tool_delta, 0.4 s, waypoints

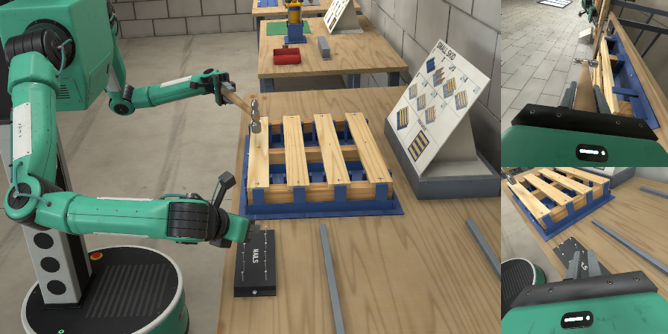R -38 628 969, 52 53 67, 81 -5 -59, 14. L -100 582 1714, 37 -3 -93, 2 100 -2, 32. Base. Camera 749, -3 45 89, 100 6 0

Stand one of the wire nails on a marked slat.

R419497449484508514500 L500498500503500500468 B500500500
